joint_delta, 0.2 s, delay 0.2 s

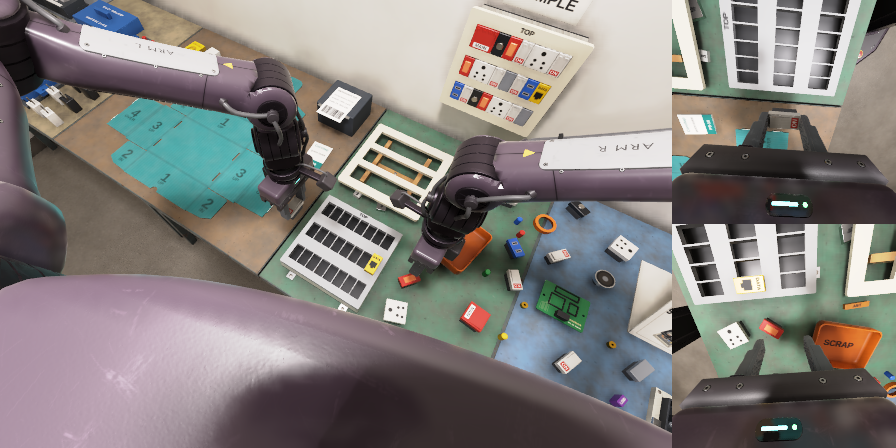R joints 97 20 -126 107 -55 -3 -81, 396 -76 102, 0 1 -100, 96 -26 0, 56. L joints 95 47 -119 108 -65 -5 -135, 424 214 122, 0 1 -100, -96 26 0, 44. Torso joints 843. Base. Camera 117 20 714, 44 14 -89, 30 -95 0

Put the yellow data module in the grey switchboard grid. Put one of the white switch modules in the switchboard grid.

R466653521502472469352500 L451358533495498470639490 T503 B500500500
